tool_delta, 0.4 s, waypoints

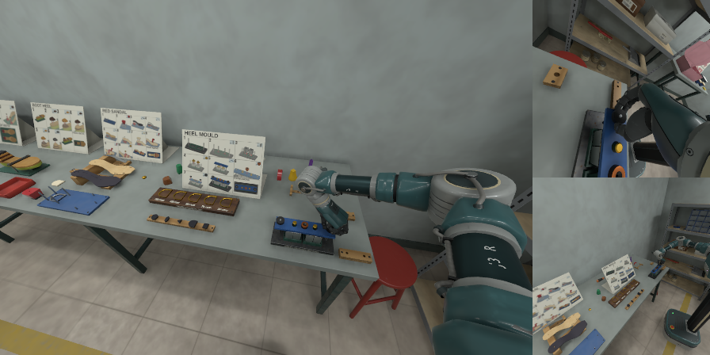R 232 561 364, 1 100 0, 86 -1 -51, 21, tips 10 29 123, 24 65 125, 7 66 125, -10 43 56, -22 42 51. Base. Camera 663, 0 66 75, 100 0 0

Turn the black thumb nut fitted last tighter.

R500501500500500524485t516532486i497484495m499485494r500500500l500500500 B500500500
